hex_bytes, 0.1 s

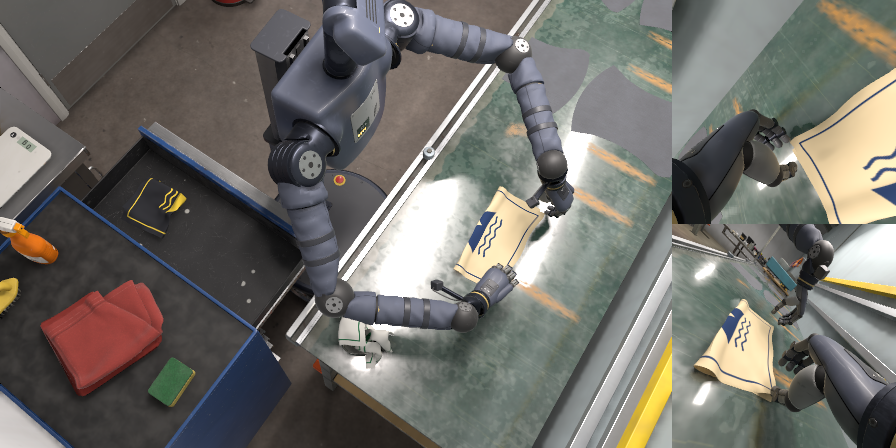R 403 1529 464, 36 90 24, 59 -42 69, 33, tips 15 23 124, 21 71 125, 4 71 125, -12 72 122, -28 73 109. L 560 1531 686, -18 95 26, -80 -29 52, 31, tips 15 -24 124, 21 -70 125, 4 -70 125, -13 -71 122, -27 -73 109. Base. Camera 1581, -1 92 38, 100 2 0

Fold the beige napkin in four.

80983777988A8377D690A8007ED8008008108008008148008008118008008118007BE82376B8968437F89E88018158008007E98008007F38018007F08008017E8800800800800
